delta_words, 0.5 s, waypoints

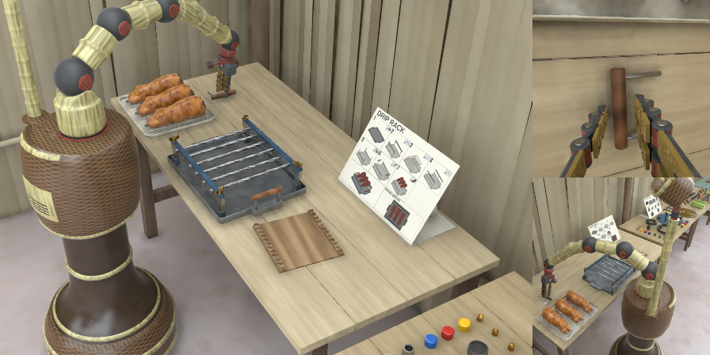R -187 1428 2639, -13 96 24, -47 -27 84, 34. Base. Camera 1462, 0 58 81, 100 0 0

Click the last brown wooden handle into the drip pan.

R down 10 near 1 tipaway 0 close 6 B500500500
